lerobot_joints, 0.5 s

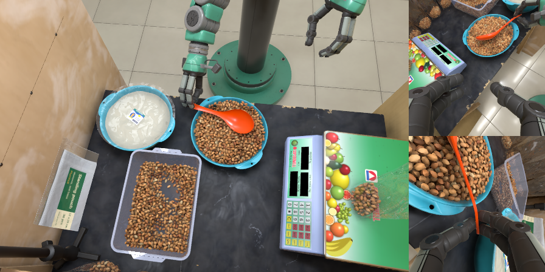R joints -3 12 -30 35 6 -15 78, 696 -199 69, 81 -7 -59, 53 -35 77, 0, tips 0 -9 145, 12 8 146, -12 8 146. L joints -4 2 9 31 -3 6 33, 599 126 260, 50 -28 -82, -76 -60 -26, 39, tips 0 29 146, 12 -28 147, -12 -27 147. Camera 1116 -62 832, -38 -10 -92, -14 99 -4
{"right_j1.pos": -3.1, "right_j2.pos": 12.5, "right_j3.pos": -29.6, "right_j4.pos": 35.0, "right_j5.pos": 5.9, "right_j6.pos": -15.2, "right_j7.pos": 77.9, "right_grip.pos": 0, "right_thumb_x.pos": 0.0, "right_thumb_y.pos": -8.7, "right_thumb_z.pos": 144.7, "right_index_x.pos": 11.5, "right_index_y.pos": 8.1, "right_index_z.pos": 146.2, "right_middle_x.pos": -11.5, "right_middle_y.pos": 8.5, "right_middle_z.pos": 146.2, "left_j1.pos": -4.1, "left_j2.pos": 2.2, "left_j3.pos": 9.4, "left_j4.pos": 31.1, "left_j5.pos": -2.6, "left_j6.pos": 6.0, "left_j7.pos": 33.0, "left_grip.pos": 31, "left_thumb_x.pos": 0.0, "left_thumb_y.pos": 28.6, "left_thumb_z.pos": 145.9, "left_index_x.pos": 11.5, "left_index_y.pos": -27.9, "left_index_z.pos": 146.7, "left_middle_x.pos": -11.5, "left_middle_y.pos": -27.3, "left_middle_z.pos": 146.6}

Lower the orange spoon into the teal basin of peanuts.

{"right_j1.pos": -3.0, "right_j2.pos": 12.8, "right_j3.pos": -29.8, "right_j4.pos": 35.0, "right_j5.pos": 6.8, "right_j6.pos": -15.4, "right_j7.pos": 77.7, "right_grip.pos": 0, "right_thumb_x.pos": 0.0, "right_thumb_y.pos": -1.6, "right_thumb_z.pos": 141.6, "right_index_x.pos": 11.5, "right_index_y.pos": 1.8, "right_index_z.pos": 143.6, "right_middle_x.pos": -11.5, "right_middle_y.pos": 1.5, "right_middle_z.pos": 143.3, "left_j1.pos": -4.1, "left_j2.pos": 2.2, "left_j3.pos": 9.4, "left_j4.pos": 31.1, "left_j5.pos": -2.6, "left_j6.pos": 6.1, "left_j7.pos": 33.0, "left_grip.pos": 31, "left_thumb_x.pos": 0.0, "left_thumb_y.pos": 28.5, "left_thumb_z.pos": 145.9, "left_index_x.pos": 11.5, "left_index_y.pos": -27.7, "left_index_z.pos": 146.7, "left_middle_x.pos": -11.5, "left_middle_y.pos": -27.2, "left_middle_z.pos": 146.7}
